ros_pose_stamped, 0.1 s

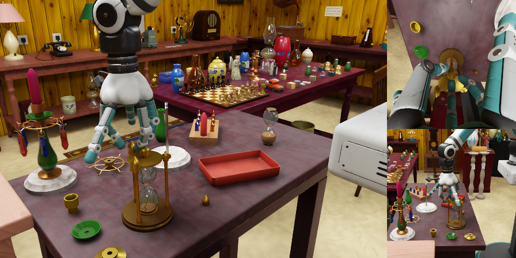R 524 331 159, -7 0 -100, -75 -66 5, 28, tips 0 -23 147, 111 -36 131, 14 18 146, -12 17 145, -113 -37 129. Camera -24 628 433, 71 -60 -37, -65 -76 0
pose: {position: {x: 0.5242, y: 0.3310, z: 0.1588}, orientation: {x: 0.911, y: -0.411, z: -0.031, w: 0.016}}
gripper: {position: 0.0280}
thumb: {thumb_x: 0.0000, thumb_y: -0.0228, thumb_z: 0.1466}
index: {index_x: 0.1113, index_y: -0.0361, index_z: 0.1307}
middle: {middle_x: 0.0137, middle_y: 0.0184, middle_z: 0.1462}
ring: {ring_x: -0.0118, ring_y: 0.0165, ring_z: 0.1451}
little: {little_x: -0.1129, little_y: -0.0367, little_z: 0.1290}

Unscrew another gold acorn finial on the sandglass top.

pose: {position: {x: 0.5237, y: 0.3305, z: 0.1574}, orientation: {x: 0.911, y: -0.411, z: -0.031, w: 0.015}}
gripper: {position: 0.0267}
thumb: {thumb_x: 0.0000, thumb_y: -0.0193, thumb_z: 0.1466}
index: {index_x: 0.1131, index_y: -0.0367, index_z: 0.1289}
middle: {middle_x: 0.0121, middle_y: 0.0168, middle_z: 0.1461}
ring: {ring_x: -0.0117, ring_y: 0.0167, ring_z: 0.1467}
little: {little_x: -0.1131, little_y: -0.0367, little_z: 0.1294}
